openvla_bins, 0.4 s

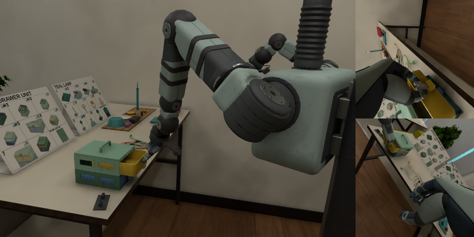R 242 -90 1181, -5 96 27, -100 -6 2, 32, tips 13 17 105, 17 61 106, 3 61 106, -10 62 102. L -112 144 1007, -62 76 20, -19 10 -98, 9, tips 12 -25 104, 13 -54 105, 6 -37 53, -9 -37 47. Base. Camera 1323, 4 -96 -27

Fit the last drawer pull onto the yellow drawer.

128 128 128 128 128 128 100 128 128 128 128 128 128 128 128 128 128 128 128 126 131 128 147 136 115 0 128 128 128 128 128 128 128 128 128 128 128 128 128 128 128
